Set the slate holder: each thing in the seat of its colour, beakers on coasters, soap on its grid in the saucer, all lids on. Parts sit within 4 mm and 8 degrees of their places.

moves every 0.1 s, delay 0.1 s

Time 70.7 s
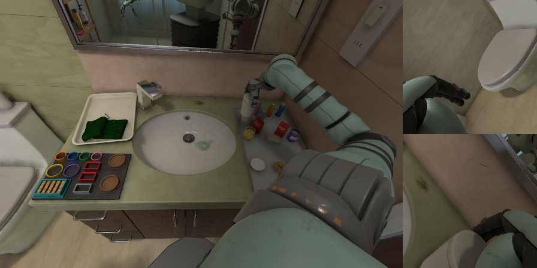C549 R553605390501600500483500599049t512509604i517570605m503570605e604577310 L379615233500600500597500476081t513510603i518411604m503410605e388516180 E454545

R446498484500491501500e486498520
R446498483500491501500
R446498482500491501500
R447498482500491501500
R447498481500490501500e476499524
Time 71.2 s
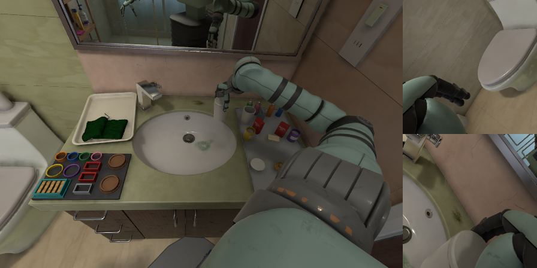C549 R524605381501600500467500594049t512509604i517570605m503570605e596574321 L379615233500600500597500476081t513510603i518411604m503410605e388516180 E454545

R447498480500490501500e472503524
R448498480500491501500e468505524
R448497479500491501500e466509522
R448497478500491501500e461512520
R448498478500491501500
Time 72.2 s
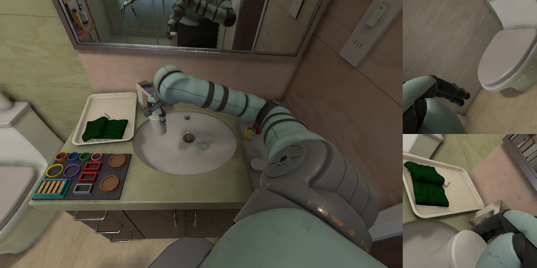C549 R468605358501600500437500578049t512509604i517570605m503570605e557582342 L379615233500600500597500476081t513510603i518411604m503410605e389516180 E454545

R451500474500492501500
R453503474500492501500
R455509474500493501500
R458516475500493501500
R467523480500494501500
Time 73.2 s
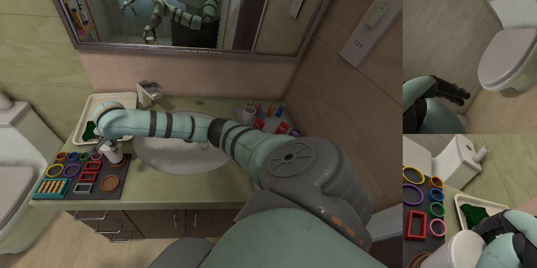C549 R433622339500600500422500563049t512509604i517570605m503570605e523593335 L379615233500600500597500476081t513510603i518411604m503410605e389516180 E454545

hold
hold
hold
hold
R502499501
R502499502
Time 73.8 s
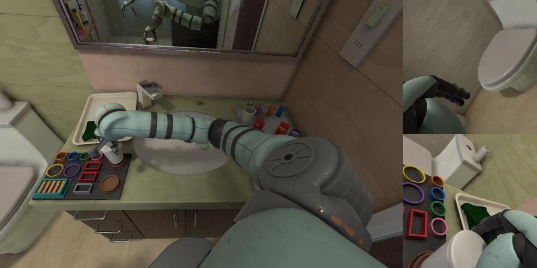C549 R433623339500600500422500563049t512509604i517570605m503570605e524594335 L379615233500600500597500476081t513510603i518411604m503410605e389516180 E454545

hold
hold
hold
R501499499
R500501499498500501500
R500503499497500502500
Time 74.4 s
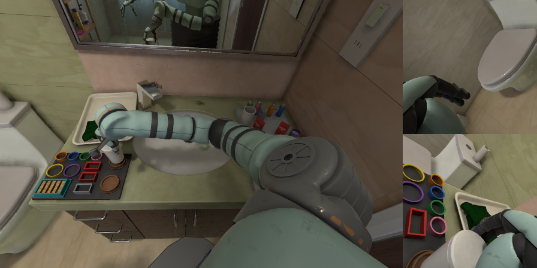C549 R433623340500600500422500563049t512509604i517570605m503570605e524594335 L379615233500600500597500476081t513510603i518411604m503410605e389516180 E454545

R501503500
R501502500
R501502499
R501502499
R501502499
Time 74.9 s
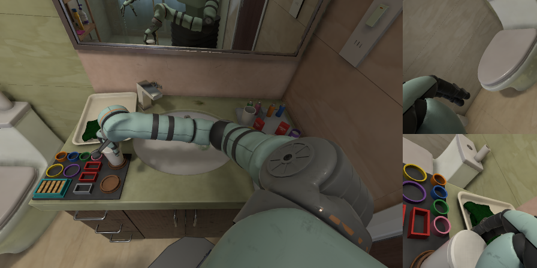C549 R433626340498600498422500563049t512509604i517570605m503570605e525595334 L379615233500600500597500476081t513510603i518411604m503410605e389516180 E454545

R501502500
R501501500
hold
Rt500512499i500492499m501497500
hold
Rt500509499i500494499m500498500
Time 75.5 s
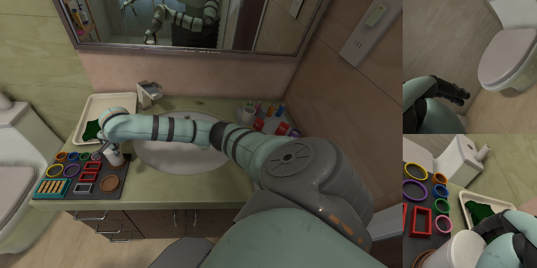C549 R432627340498600498422500563049t512509604i517570605m503570605e525596334 L379615233500600500597500476081t513510603i518411604m503410605e389516180 E454545

Rt500503500i500498500m500499500
Rt500499500i500501500m499500500
R501498500t500499500m500501500
Rt500498500i500502500m500502500
Rt500498500i500503500m500503500
R501496499t500495500i500505500m500505500
R501489499t500494500i500506500m500507500
R502480500m500505500
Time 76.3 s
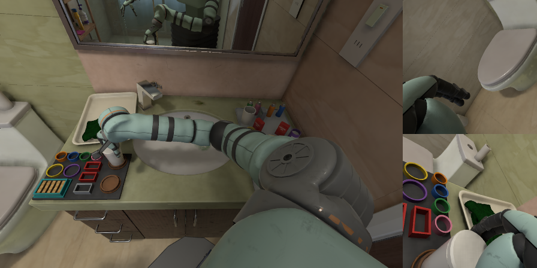C549 R432626340498600498422500563056t512505604i518574605m503573605e525595334 L379615233500600500597500476081t513510603i518411604m503410605e389516180 E454545

R506472502500501500500
R512467505500503500500t501503500i500497500m500497500
R526473511500507500500t501509500i500491500m500491500
R539481518500510500500t500513500i500487500m500488500
R547488522500511500500t500512500i500488500m500488500
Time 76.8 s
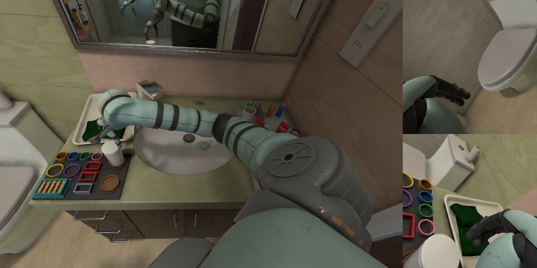C549 R438613343498600498426500567059t513504604i518575605m503575605e528591338 L379615233500600500597500476081t513510603i518411604m503410605e389516180 E454545

R550493522500512500500t500501500i500499500m500499500
R551497521500513499500t500504500i500497500m500499500
R551500520500514499500t500502500i500496500m500496500
R551501520500515499500t500504500m500495500
R551501520500515499500t500504500m500495500
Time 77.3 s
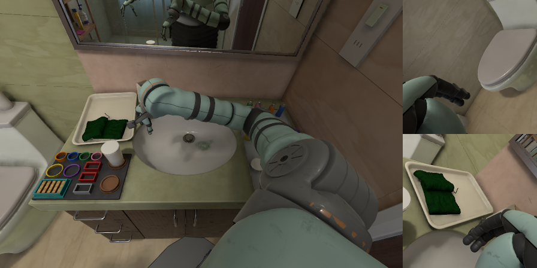C549 R464610354497600498443500582039t513513605i518564605m503566605e551587340 L379615233500600500597500476081t513510603i518411604m503410605e389516180 E454545

R551502519500515499500t500504500i500498500m500499500
R551502518500515499500t500501500i500499500m500499500
R552502517500515499500t500502500i500498500m500499500e539487488
R552502516501516499500t500501500i500501500
R552502515501516499500i500501500
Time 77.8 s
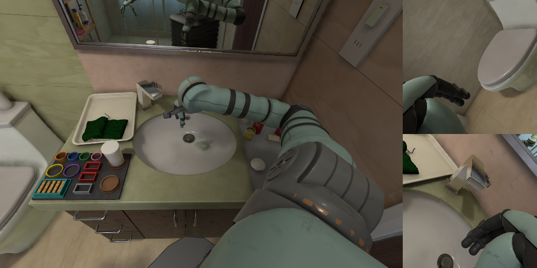C549 R492611365498600499469500595031t513517605i518560605m503561605e575580336 L379615233500600500597500476081t513510603i518411604m503410605e389516180 E454545

R552502515500516499500i500501500
R552502514500516499500m500501500
R553502513500516499500e528488479
R553502513500516499500e525493478
R553502512500516499500e523496477
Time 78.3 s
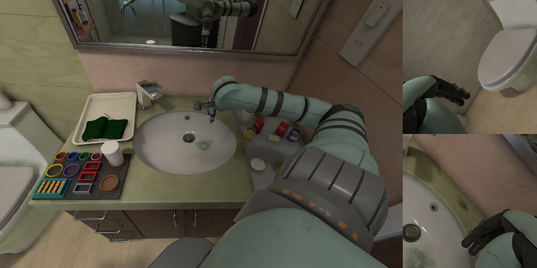C549 R520613373498600500498500600031t513518605i518561605m503561605e593570326 L379615233500600500597500476081t513510603i518411604m503410605e388516180 E454545

R553502511500516499500e521498477
R554502511501516499500e518501477
R554503510501516499500e516504477
R554502509500515499500e513505478
R554502508500515499500e511503480
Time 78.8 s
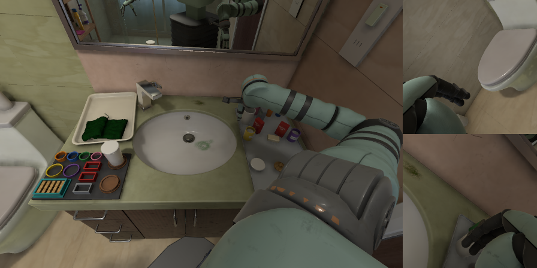C549 R549614380498600500528500596031t513518605i518561605m503561605e605570312 L379615233500600500597500476081t513510603i518411604m503410605e388516180 E454545

R555502508500515499500e510503481
R555502507500514499500
R555502506500514499500
R554503505500514499500
R553506504500513499500
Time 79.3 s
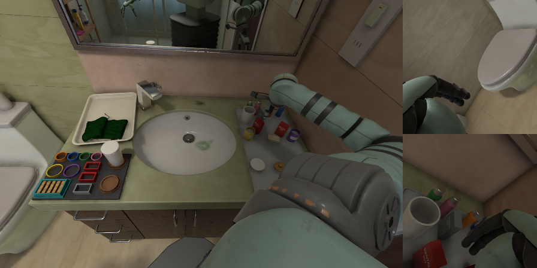C549 R578616384499600500552501585031t513518605i518561605m503561605e610572302 L379615234500600500597500476081t513510603i518411604m503410605e388516180 E454545

R547509503500511499500
R539513502500509499500
R527516500500506499500
R514517499501504499500
R505511499
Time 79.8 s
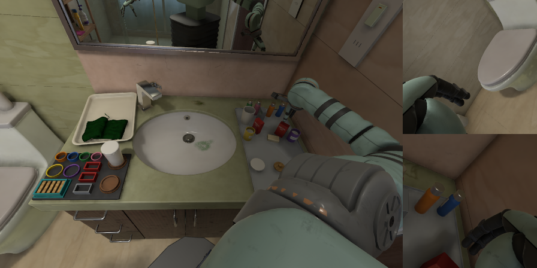C549 R601622387499600499567501575031t513518605i518561605m503561605e610574298 L379615234500600500597500476081t513510603i518411604m503410605e388516180 E454545

R501503499
hold
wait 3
R500498498
R499498498
R499498498
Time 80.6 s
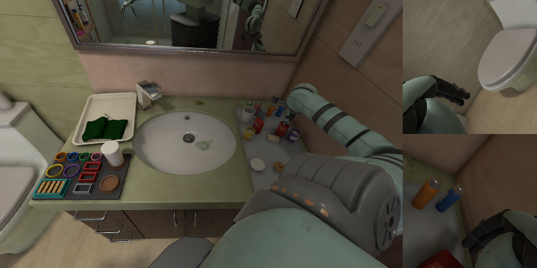C549 R602626386500600500568500573031t513518605i518561605m503561605e610576298 L379615234500600500597500476081t513510603i518411604m503410605e388516180 E454545

hold
hold
R501504498
R501511498
R501512498
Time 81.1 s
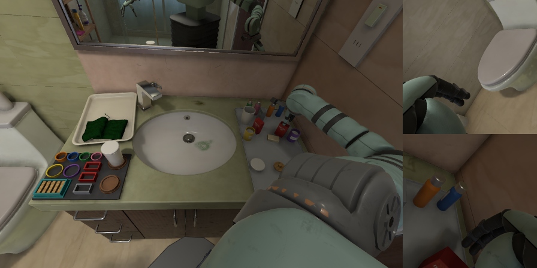C549 R602627386500600500568500573031t513518605i518561605m503561605e610577298 L379615234500600500597500476081t513510603i518411604m503410605e388516180 E454545

R500509499500500500500t500503500i500497500m500497500
R500505499t500505500i500495500m500495500
R500501499t500505500i500495500
Rt500505500i500495500m500495500
Rt500504500i500495500m500495500
